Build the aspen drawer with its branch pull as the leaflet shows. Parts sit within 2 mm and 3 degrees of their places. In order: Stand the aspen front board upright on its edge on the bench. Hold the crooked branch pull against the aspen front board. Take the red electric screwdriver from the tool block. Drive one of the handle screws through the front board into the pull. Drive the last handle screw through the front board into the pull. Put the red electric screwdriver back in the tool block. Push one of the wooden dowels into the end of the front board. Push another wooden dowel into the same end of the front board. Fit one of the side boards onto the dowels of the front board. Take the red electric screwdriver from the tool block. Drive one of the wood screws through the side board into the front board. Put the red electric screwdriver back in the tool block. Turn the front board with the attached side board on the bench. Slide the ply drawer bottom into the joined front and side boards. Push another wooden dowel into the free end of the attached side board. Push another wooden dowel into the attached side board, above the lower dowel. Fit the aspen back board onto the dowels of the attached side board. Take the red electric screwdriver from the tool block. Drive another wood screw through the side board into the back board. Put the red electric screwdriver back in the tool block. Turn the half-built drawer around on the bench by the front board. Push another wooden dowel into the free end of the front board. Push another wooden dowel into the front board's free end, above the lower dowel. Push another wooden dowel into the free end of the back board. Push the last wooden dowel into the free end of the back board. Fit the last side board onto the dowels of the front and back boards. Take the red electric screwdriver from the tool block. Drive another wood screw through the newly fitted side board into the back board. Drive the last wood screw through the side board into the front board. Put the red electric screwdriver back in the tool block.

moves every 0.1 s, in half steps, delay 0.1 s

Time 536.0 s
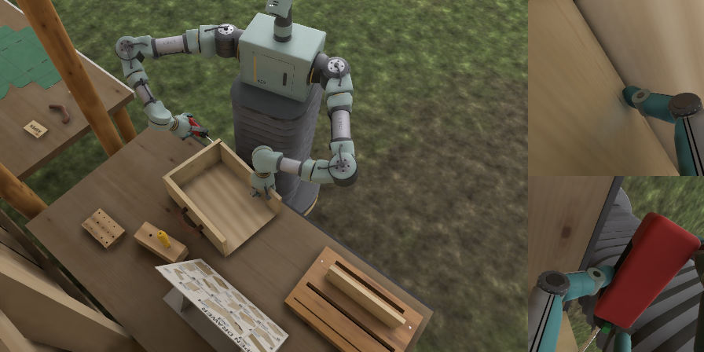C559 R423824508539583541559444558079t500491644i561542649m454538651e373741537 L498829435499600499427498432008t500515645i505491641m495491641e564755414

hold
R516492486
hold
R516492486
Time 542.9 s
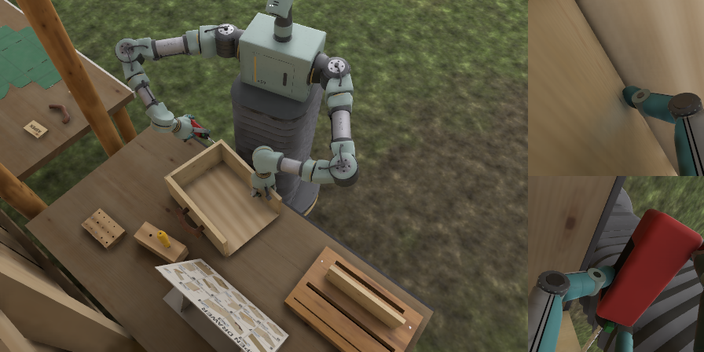C559 R425824505538583541559444559077t500491643i560541649m457539651e374741534 L498829435499600499427498432008t500515645i505491641m496490641e565755414

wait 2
R513490490
R510490493
R504492498
R498492505
R491494513
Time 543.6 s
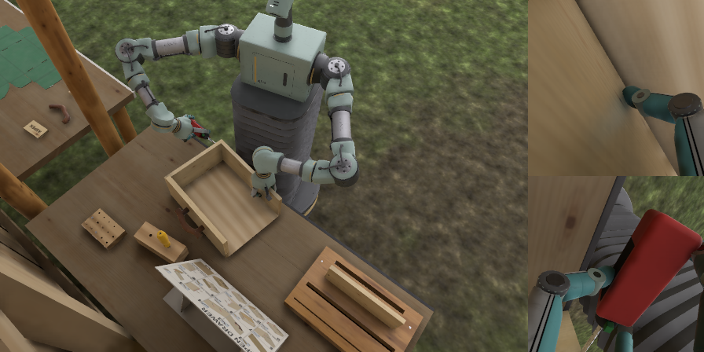C559 R425824505538583541559444559077t500491643i559541649m457539651e374741534 L498829435499600499427498432008t500515645i505491641m496491641e565755414

R481494520
R468494526497500497500
R456494524493496503500
R447492509487486515500
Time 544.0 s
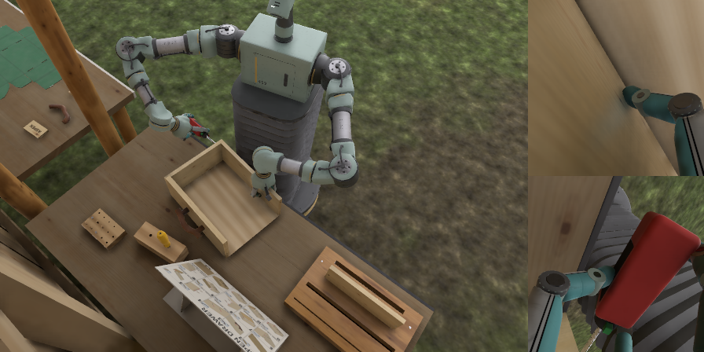C559 R423824507539582541558443558077t500491643i558541649m455539651e373741538 L498829435499600499427499432008t500515645i505491641m496491641e564755414

R441490485479476527500
R435486459474466538500
R431482439469458547500
R430478429466454551500e502474466
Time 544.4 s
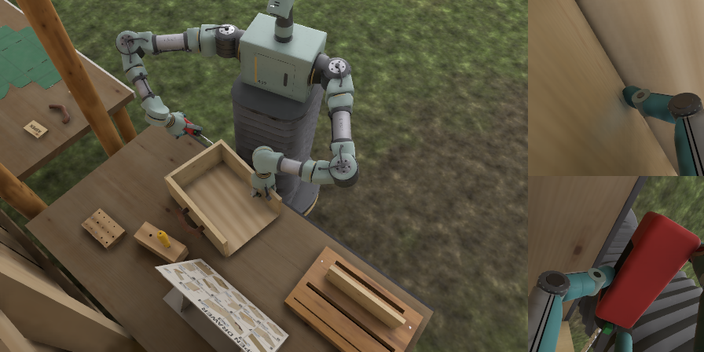C559 R414823507527589536558455568077t500491643i558541649m455539651e373739543 L498829435499600499427498432008t500515645i505491641m496491641e564755414

R429472422464452552500e503474468
R430468420464452552500e504474470
R433466416464450552500
R435464415464450552500
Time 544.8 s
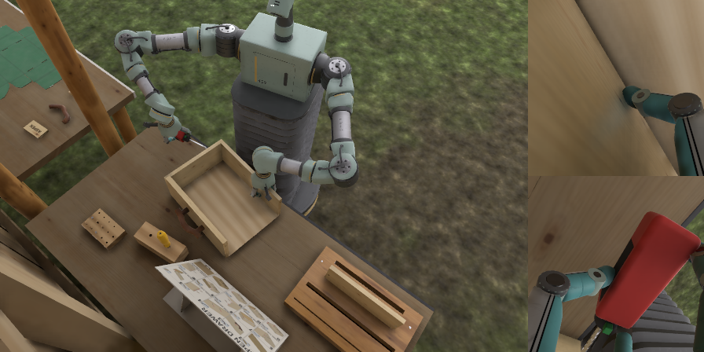C559 R403821496495597522547483587077t500492643i558541649m455539651e373736539 L498829435499600499427498432008t500515645i505491641m496491641e564754414

R438462412464450552500
R443458409462450551500
R447456408462450551500
R453454407461450549500
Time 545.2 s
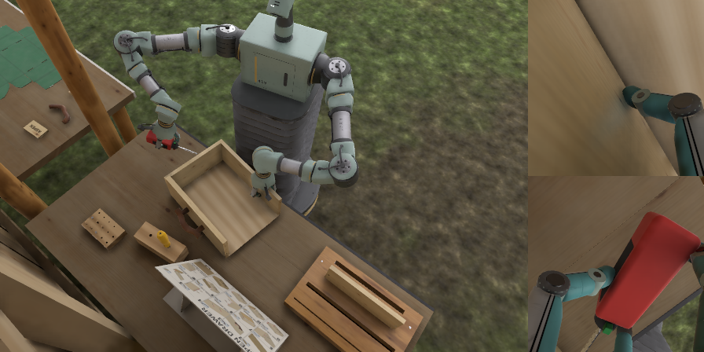C559 R392816483467594499524510597077t500492643i557542649m455539651e373734536 L498829435499600499427498432008t500515645i505491641m496491641e564755414

R457452405461450549500
R461450406460450547500
R466450406458450548500
R470448406458450548500
